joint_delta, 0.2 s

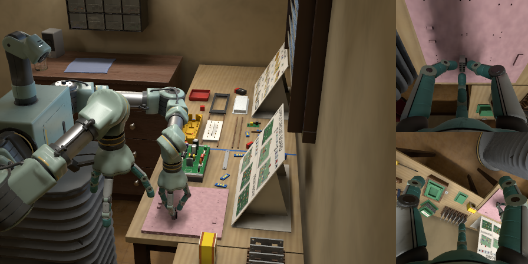R joints 119 60 -85 111 -123 147 88, 386 -320 318, 0 0 -100, 0 100 0, 142, tips 0 -82 147, 71 41 147, -71 41 147. L joints 84 21 -92 106 -130 106 82, 446 41 41, 0 0 -100, 87 50 0, 22, tips 0 19 147, 16 -9 146, -17 -9 147. Torso joints 291. Base. Camera 708 -1236 984, -12 88 -46, 99 14 0

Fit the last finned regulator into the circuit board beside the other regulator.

L494500497499495495502501t500500500i500500500m500500500 B500500500
